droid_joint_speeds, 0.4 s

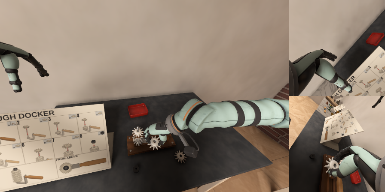R joints 88 75 -67 139 96 -61 45, 380 -91 167, 1 0 -100, 47 88 1, 29, tips 13 19 104, 19 59 105, 6 62 106. L joints 108 87 -55 108 129 -113 85, 489 274 397, 0 0 -100, -100 0 0, 81, tips 13 10 103, 18 -89 104, 3 -90 105. Torso joints 195. Base. Camera 184 -14 531, 81 -13 -58, -14 -99 3

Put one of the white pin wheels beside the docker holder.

[-0.64, 0.00, -0.15, -0.03, -0.26, 0.41, -1.12, 0.83, 0.000, 0.000, 0.000, 0.000, 0.000, 0.000, 0.000, 0.000, 0.000, 0.00, 0.00, 0.00, 0.00, 0.00, 0.00, 0.00, 0.00, 0.000, 0.000, 0.000, 0.000, 0.000, 0.000, 0.000, 0.000, 0.000, 0.000, 0.000, 0.000, 0.000]
